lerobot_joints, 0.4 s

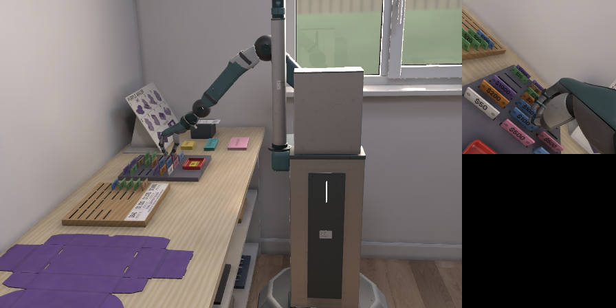R joints -89 35 102 -4 0, 54 641 74, 0 17 -98, 1 98 17, 9, tips 14 35 125, 23 59 126, 7 59 125. Torso joints 532. Base. Camera -1862 95 698, 94 14 -31, 13 -99 -4
{"j1.pos": -89.2, "j2.pos": 34.7, "j3.pos": 102.4, "j4.pos": -4.1, "j5.pos": -0.1, "grip.pos": 10, "thumb_x.pos": 14.5, "thumb_y.pos": 34.7, "thumb_z.pos": 124.9, "index_x.pos": 23.5, "index_y.pos": 59.0, "index_z.pos": 125.5, "middle_x.pos": 6.5, "middle_y.pos": 58.6, "middle_z.pos": 125.5, "t1.pos": 532.5, "forward.pos": 0.0, "left.pos": 0.0, "turn_left.pos": 0.0}

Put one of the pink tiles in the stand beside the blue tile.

{"j1.pos": -89.4, "j2.pos": 34.7, "j3.pos": 102.4, "j4.pos": -4.1, "j5.pos": -0.1, "grip.pos": 10, "thumb_x.pos": 14.2, "thumb_y.pos": 34.1, "thumb_z.pos": 125.0, "index_x.pos": 23.6, "index_y.pos": 59.6, "index_z.pos": 125.7, "middle_x.pos": 6.6, "middle_y.pos": 58.5, "middle_z.pos": 125.5, "t1.pos": 532.5, "forward.pos": 75.2, "left.pos": 0.0, "turn_left.pos": 0.0}
